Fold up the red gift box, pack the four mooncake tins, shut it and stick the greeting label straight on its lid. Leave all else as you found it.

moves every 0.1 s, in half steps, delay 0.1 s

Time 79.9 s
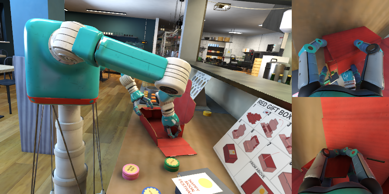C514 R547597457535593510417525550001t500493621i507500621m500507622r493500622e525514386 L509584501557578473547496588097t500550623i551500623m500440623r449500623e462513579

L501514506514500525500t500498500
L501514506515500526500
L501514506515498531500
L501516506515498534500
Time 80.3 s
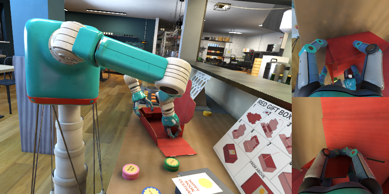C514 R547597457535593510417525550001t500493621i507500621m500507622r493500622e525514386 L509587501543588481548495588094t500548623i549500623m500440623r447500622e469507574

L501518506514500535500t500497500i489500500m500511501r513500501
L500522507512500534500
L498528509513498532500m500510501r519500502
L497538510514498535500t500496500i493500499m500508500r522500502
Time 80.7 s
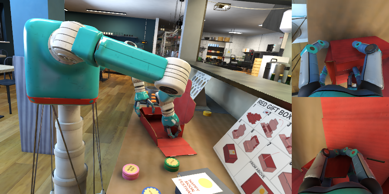C514 R547597457535593511417525550001t500493621i507500621m500507622r493500622e525514386 L508587502525596488549498587085t500546623i543500623m500447624r441500620e474500568

L497544510515498534500t500495500i493500499m500509500r524500503
L495548514515498534500t500492499i490500498m500513499r531500503
L492552514515498534500t500491499i489500498m500515498r533500503
R506504502499500502500 L506502502499500502500t500491499i489500498m500517498r537500503
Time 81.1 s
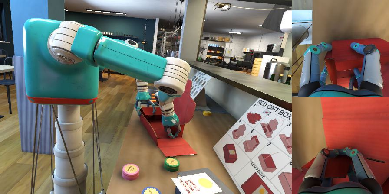C514 R547597457535593511418526550001t500493621i507500621m500507622r493500622e525515387 L508587501515599492549500587075t500540623i534500622m500451624r437500617e477498564

L508502503500500500500t500494499i492500498m500515498r535500504
L509506502t500499500i501500500m500510499r525500502
L500506500506498512500t500504500i508500501m500505499r515500502
Lt500506500i510500501m500503499r513500502
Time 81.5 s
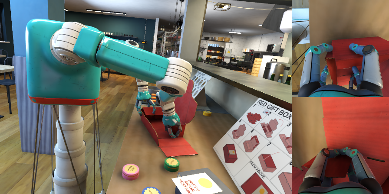C514 R548596457536593510418526551001t500493622i507500622m500507622r493500622e526514387 L509586501518598490550500587071t500538623i533500622m500453624r443500621e476498565

Lt500506500i511500501m500504499r516500502
Li506500500m500506499r518500502
Lt500501500i502500500r520500502
L500498500500500500500m500508499r523500502
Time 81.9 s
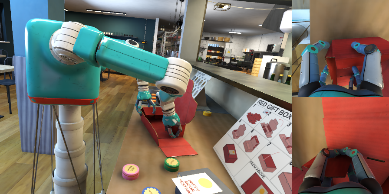C514 R548596457536593510418526551001t500493622i507500622m500507622r493500622e526514387 L510586501517598491550500587079t500544623i544500623m500452623r444500621e476497565

Lr525500502
Lm500509499r524500500
Lt500499500m500509499r523500499
L500498500500500500500m500510499r524500498
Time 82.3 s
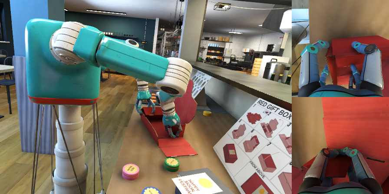C514 R548596457535593510418526551001t500493622i507500622m500507622r493500622e526514387 L510585501518598490550499586079t500545623i544500623m500453623r450500624e476497565

Lt500498500m500511499r525500498
Lr524500497
Lt500496500m500510499
Lm500510499
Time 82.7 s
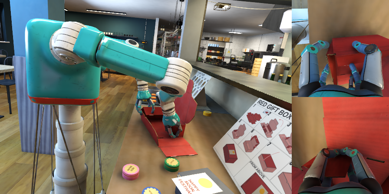C514 R548596457535593510418526551001t500493622i507500622m500507622r493500622e526514387 L510585501519598490551499586078t500546623i544500623m500455623r455500624e476497565

L500498500500500500500t500495500m500510499r522500496
Lt500494500m500510499r523500496
R497506498 Lt500493500m500510499r521500496
hold
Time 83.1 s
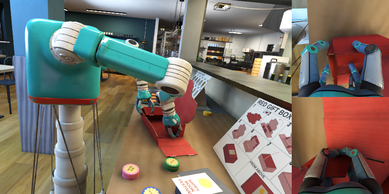C514 R548596457535593510418526551001t500493622i507500622m500507622r493500622e526514387 L510585501520597490551498586077t500547624i544500623m500456623r458500624e476497565

R497508498 Lt500494500i502500500m500508499r517500497
R495516496 Lm500507499r516500497
R495520496499498504500 Lt500494499r515500497
R495520496 Lr513500498
R495520496498500503500 Lt500493499m500506499r512500498
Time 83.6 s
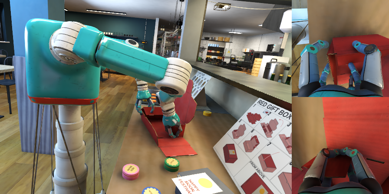C514 R548597457535593511417525550001t500493622i507500622m500507622r493500622e526514386 L510585501520597490551498586077t500547624i545500623m500456623r459500623e476497565

Lr511500498
Lr510500498
R494524495 L500502500500498497500m500505499r509500499
R492532494498500506500 L497508500498492489500t500493499r508500499
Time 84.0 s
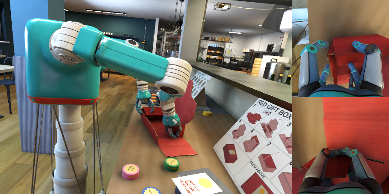C514 R548597457535593511417525550001t500493622i507500622m500507622r493500622e526514386 L510585501520597490551498586077t500547623i545500623m500456623r459500623e476497565

R490540493497500508500 L496512499496488482500r507500499
R489548492494500508500 L498508499494486481500t500493499m500504499
R487552490 L500502497495488484500m500502499r506500499
R488554489 L502500497497494490500m500501500r504500500
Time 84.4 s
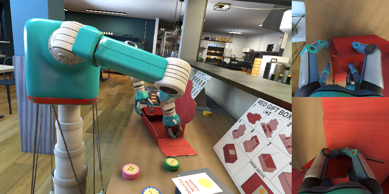C514 R548597457534593510417525550001t500493622i506500621m500507622r493500622e525514387 L509586501533594489544495589073t500544623i545500623m500458623r459500623e474501568

Lt500496500r502500500
R504502501500500500500 L504500501500500503500t500497500m500499501r500500501
Lt500498500m500499501r499500501
Lm500499501r498500501
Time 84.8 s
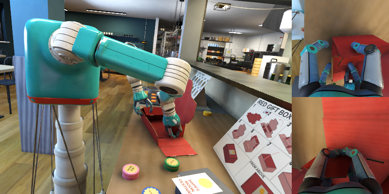C514 R548596457534593510417525550001t500493622i507500622m500507622r493500622e526514387 L509586500537592489542494591072t500543623i545500623m500458622r461500623e473502569

Lt500500501m500499500r497500500
Lm500498500r497500500
Lt500501500r496500500
Lt500501500r497500500
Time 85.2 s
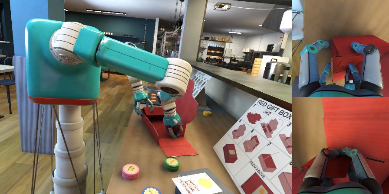C514 R549596457535593510418525551001t500493622i507500622m500507622r493500622e526514387 L509586501536593489542495591073t500543623i545500623m500456623r458500623e473502569

Lt500502500r497500500
hold
Lt500502500r498500500
hold
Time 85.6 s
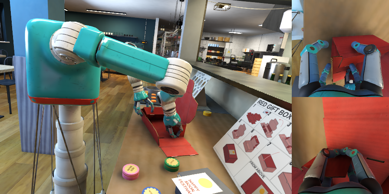C514 R549596457535593510418525551001t500493622i507500622m500507622r493500622e526514387 L509586501536593489542495591076t500544623i545500623m500455623r454500623e473502569

L500498500498502499500
R495512496498500503500 L501494498495506496500
R495518496496500505500 L503490500490510493500
R495526496 Lr501500501
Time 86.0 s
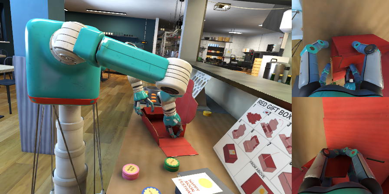C514 R549596457535593510418525551001t500493622i507500622m500507622r493500622e526514387 L509586500537592487544495590078t500546623i545500623m500455623r453500623e472502570

R495532496498500506500 L501496498
L501498498
Lr502500500
Li498500500m500502500
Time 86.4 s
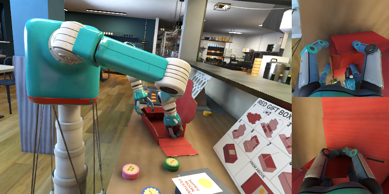C514 R549597457534594510417524551001t500493622i507500621m500507622r493500622e525514387 L509585500539590483546497589079t500547623i545500623m500454623r453500624e471502572

Lt500495499i492500499m500507499r507500499
L503500500500502500500t500490498i486500498m500514498r513500498
L506500505498504496500t500484497i479500496m500521496r522500496
L508498509493506492500t500487499i487500498m500514498r515500498
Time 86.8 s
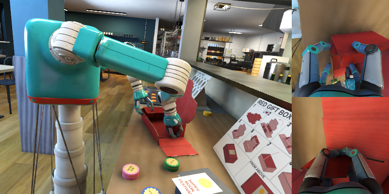C514 R549597457534594510417524551001t500493622i507500621m500507622r493500622e525514387 L509585501540590482547497588070t500544623i537500622m500461622r459500623e471502572

L508498509490508493500t500486499i489500499m500509499
L511498508490510493500t500490499i495501500m500500501r502501501
Lt500488498i493501499m501501501r503501500
Lt500489498i493502499m500505499r503502500
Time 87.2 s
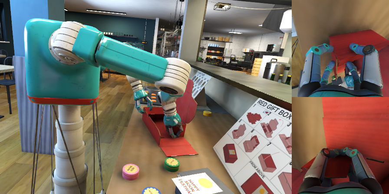C514 R549597458534594510417524551001t500493622i507500621m500507622r493500622e525515387 L510584503543587475551500586054t500539623i531500622m500471621r468500622e467503576

Li493502499r503502500
Li493502499m500504499r503502500
Li494502499r503502500
Li494502498r503502499
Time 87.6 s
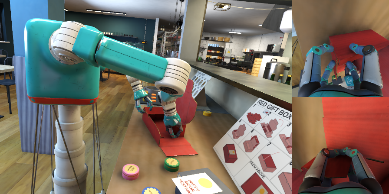C514 R549597458534594510417524551001t500493622i507500621m500507622r493500622e525515387 L510584503543587474551500586052t500538623i530500622m500473621r468500622e467503577

L511504498505502504500i494502498r503503499
L514510501510500510500i494503498m501502500r503503499
L514514501510500513500i494503499m501502500r502503500
L513516502512500514500i495503499m501502500r502503500
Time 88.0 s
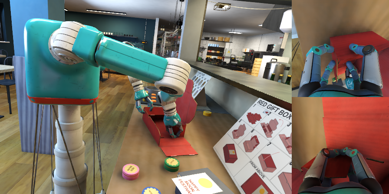C514 R549597458534594510417525551001t500493622i507500621m500507622r493500622e525515387 L511585503539590478551499586051t500537623i529500621m500472621r469500622e469501575

L513518502511500516500t500490498i496503500m501503499r501503500
L513518502510500517500t500490498i497503500m501504499r504503500
L512520501511500518500t500489498i497503500m501505498r505503499
L512522501512500521500t500489498i496503500m501506498r507503499
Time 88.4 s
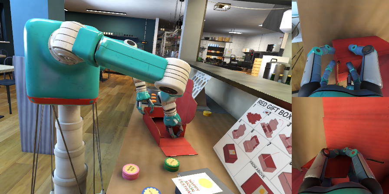C514 R549597458534594510418525551001t500493622i507500621m500507622r493500622e525515387 L511587503528595486550499587048t500535622i525500620m500474621r469500622e473498569

L512522501512500521500t500488497i496503500m501507498r507503498
L512520501510502520500t500488497i496503500m501507498r507503498
L512520501508502516500t500488496i496503500m501508497r507503498
L512516501506502512500i496503500m501508497r506504499
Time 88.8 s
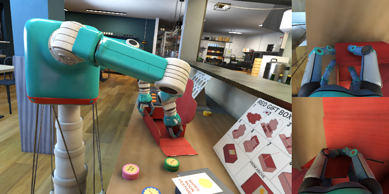C514 R549597458534594510418525551001t500493622i507500621m500507622r493500622e525515387 L511590503513599494549499587042t500533622i522500619m500477620r474500621e478497562

L512512501502502507500i496504499m501509497r505504499
Lt500490498i495500498m500507498r507500497
R494532495496498505500 Lt500491498i496500499m500505499r505500498
Lt500492499i497500500m500504499r504500499
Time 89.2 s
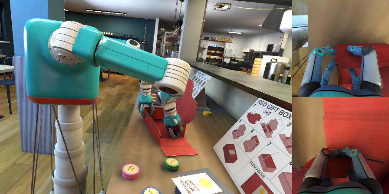C514 R549597458534594510418525551001t500493622i507500621m500507622r493500622e525515387 L511591504509600496549500587041t500532621i520500619m500478619r477500620e479498560

Lt500493499i499500501r501500500
L510510500t500490498i496500499m500506498r504500499
L510512500502502504500t500483494i486500494m500516493r513500494
L509514502506502509500t500482493i485500493m500517492r514500493
L508516503506502512500t500477491i480500491m500522489r518500491
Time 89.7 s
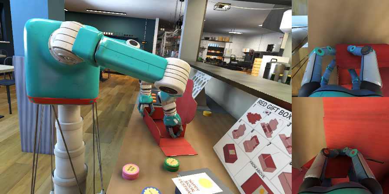C514 R549597458534594510417525551001t500493622i507500621m500507622r493500622e525515388 L511592504507600496549499587039t500531622i519500618m500479619r479500619e479498559

L508514503504502511500t500478492m500521490r516500492
L509512502t500479492i482500492m500520490r516500492
Lt500479491i482500491m500520489r517500491
L510510500500500500500
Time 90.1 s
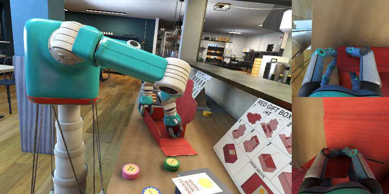C514 R549597458534594510417525551001t500493622i507500621m500507622r493500622e525515388 L510593504500600500550500586029t500526621i515500617m500484618r484500617e480499557

Lt500478489i481500489m500521487r519500489
hold
Lt500477488i480500487m500522485r520500487
Li479500487m500523484r521500486
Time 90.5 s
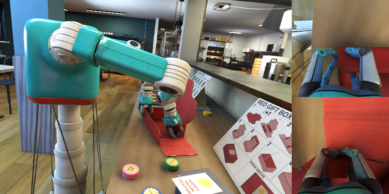C514 R549597458534594510417525551001t500493622i507500621m500507622r493500622e525515388 L510593504500600500550500587027t500525621i514500616m500485618r485500618e480499557

R504502501500500500500
Lt500476487i478500486m500524483r523500485
L510508497
Lt500478487i481500487r523500484
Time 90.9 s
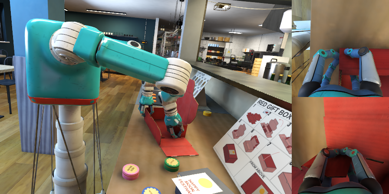C514 R551596457535593509418525551002t500492622i507500622m500507622r493500622e526514387 L511593505500600500550500586018t500522620i509500615m500490616r486500617e480499557

hold
R500498500500500500500
hold
hold
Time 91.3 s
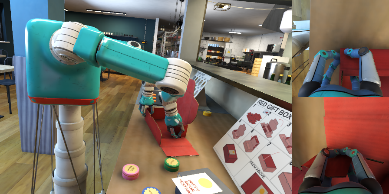C514 R551596457535593509418526552002t500492622i507500622m500507623r493500623e526514387 L511594505500600500550500587016t500522620i507500614m500492615r487500617e480500557

hold
hold
R500498500500500500500
hold
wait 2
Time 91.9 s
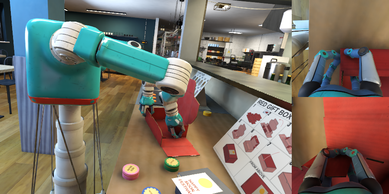C514 R552596457536593509419526552002t500492622i507500622m500507623r493500623e526514387 L511594504500600500550500587015t500521619i507500614m500493615r487500617e480500557

Rt500513492i480500486m500479485r520500486 L500504500
R496498499499498502500t500506497i491500495m500490495r509500495 L497506500
R487502500498494506500t500499500i501500500m500501500r499500500 L496508502500502500500
R480504503498494506500t500498500i502500500m500502500r498500500 L495508504t500479488i484500489m500516488r521500485
R480492503499498504500t500497500i503500500m500504500r497500500 L494510505
R485476504t500497500i504500500m500505500r496500500 L494512505
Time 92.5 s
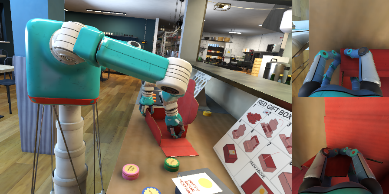C514 R550596456534594509417525550005t500490622i508500622m500508623r491500623e526514387 L511594505501600500551500586014t500521619i506500614m500493614r487500617e480500557

R489452502502500504500 L492512504
R487432498504502505500t500500499r498500500 L491514506500502503500
R484420498505504506500 L490516507
R481420506510506510500t500500499 L488516509
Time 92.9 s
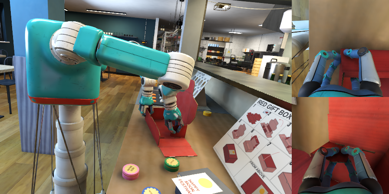C514 R547587457531595510417522551013t500487623i512500622m500513623r488500623e526509384 L510594505501600499551500586012t500520619i506500613m500494614r487500616e480500558

R481440526520510513500
R484464548531516518500i502500500m500501500r498500500
R486480569543522527500t500499501i502500501
R486488586549526534500i502500501r498500500
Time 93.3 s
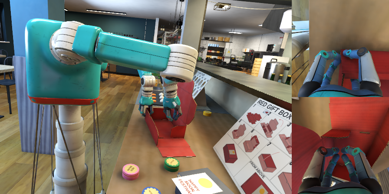C514 R543574462522595522420505560013t500487622i512500622m500513623r488500623e527504380 L510594505501600499552500586011t500518618i505500613m500494614r488500616e479500558

R485490594553526539500
R484490595553526542500e491554518
R485492594549524544500i501500500
R484492595547522547500
